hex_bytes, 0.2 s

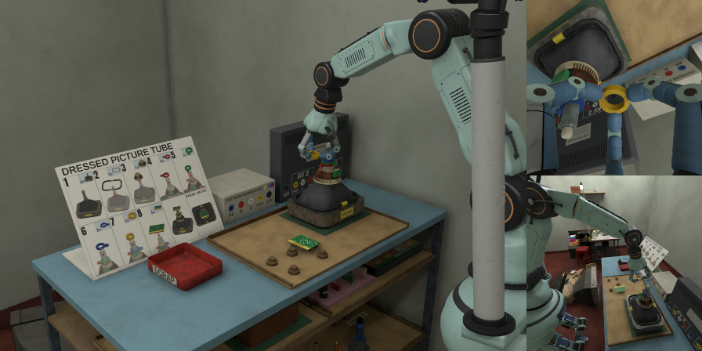R 144 496 1492, -15 97 17, -95 -19 24, 30, tips 0 -23 132, 20 12 131, -19 12 132. Base. Camera 722, 0 35 94, 100 0 0

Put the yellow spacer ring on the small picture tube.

5DB7FB6FE9909087FAE50800800800800800800800800800800800800
